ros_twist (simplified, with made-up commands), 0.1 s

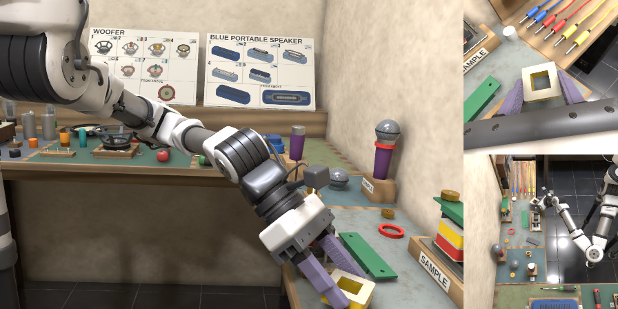R 605 -225 32, 46 -62 -64, -80 -59 -1, 54. Base. Camera 316 -563 329, 32 90 -29, 94 -32 5

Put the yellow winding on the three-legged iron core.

twist: {linear: {x: 0.012, y: 0.026, z: 0.214}, angular: {x: 0.00, y: 0.01, z: -0.22}}
gripper: {position: 0.044}
cmd_vel: {linear: {x: 0.000, y: 0.000}, angular: {z: 0.00}}
